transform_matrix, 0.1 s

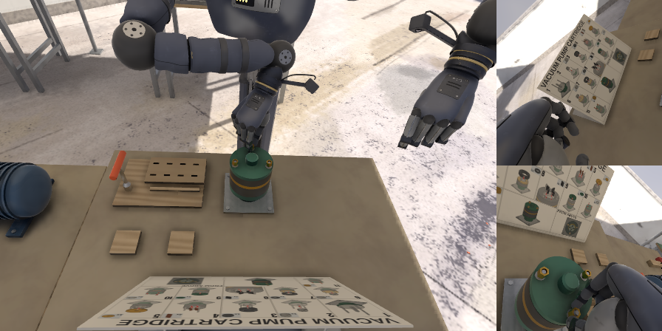R 359 64 996, 3 -1 -100, 93 -38 3, 2, tips 15 35 124, 17 59 126, 6 45 63, -10 43 56, -22 42 51. L 419 371 1150, 1 -1 -100, -91 42 -1, 15, tips 17 -26 106, 17 -68 108, 7 -44 74, -10 -40 66, -21 -39 59. Base. Camera 865 143 1490, -65 -11 -75, -23 97 6
right matrix: 0.378 0.925 0.030 0.359 0.926 -0.378 -0.008 0.064 0.004 0.031 -1.000 0.996; gripper: 0.002; thumb: 0.015 0.035 0.124; index: 0.017 0.059 0.126; middle: 0.006 0.045 0.063; ring: -0.010 0.043 0.056; little: -0.022 0.042 0.051
left matrix: -0.422 -0.907 0.008 0.419 -0.907 0.422 -0.005 0.371 0.001 -0.009 -1.000 1.150; gripper: 0.015; thumb: 0.017 -0.026 0.106; index: 0.017 -0.068 0.108; middle: 0.007 -0.044 0.074; ring: -0.010 -0.040 0.066; little: -0.021 -0.039 0.059
base: 0.000 0.000 0.000

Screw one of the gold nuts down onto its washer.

right matrix: 0.131 0.991 0.032 0.359 0.991 -0.131 -0.001 0.065 0.003 0.032 -0.999 0.997; gripper: 0.005; thumb: 0.015 0.032 0.124; index: 0.017 0.060 0.126; middle: 0.006 0.045 0.062; ring: -0.010 0.043 0.055; little: -0.021 0.041 0.051
left matrix: -0.422 -0.907 0.008 0.418 -0.907 0.422 -0.005 0.370 0.001 -0.009 -1.000 1.150; thumb: 0.017 -0.026 0.107
